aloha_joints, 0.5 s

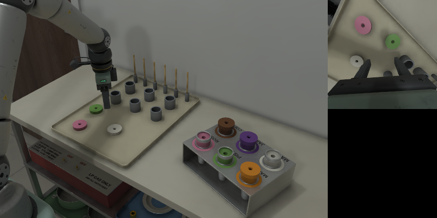R joints -21 33 -8 101 6 46 55, 544 133 73, 0 0 -100, 70 71 0, 66. Torso joints 507. Base. Camera -154 -628 735, 66 49 -57, 58 -81 -2
[-0.372, 0.569, -0.146, 1.771, 0.102, 0.808, 0.959, 0.60, 0.507, 0.000, 0.000, 0.000]

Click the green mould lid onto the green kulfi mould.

[-0.478, 0.643, -0.152, 1.735, 0.127, 0.768, 1.133, 0.60, 0.507, 0.000, 0.000, 0.000]
